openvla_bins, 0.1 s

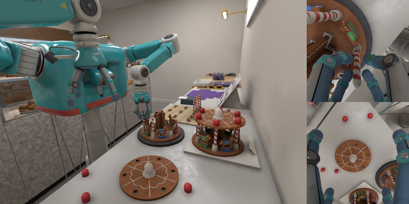R -163 -18 423, 5 96 26, 46 -26 85, 126, tips 0 -73 123, 72 0 123, 0 72 123, -72 0 123. L -51 69 755, 5 96 26, -66 23 -71, 24, tips 0 19 123, 19 0 123, 0 -19 123, -19 0 123. Base. Camera 1224, -5 -96 -27

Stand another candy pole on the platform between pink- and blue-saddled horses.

128 128 128 128 128 128 255 128 128 128 128 128 128 128 128 128 128 128 128 128 121 125 128 128 128 53 128 128 128 128 128 128 128 128 128 128 128 128 128 128 128
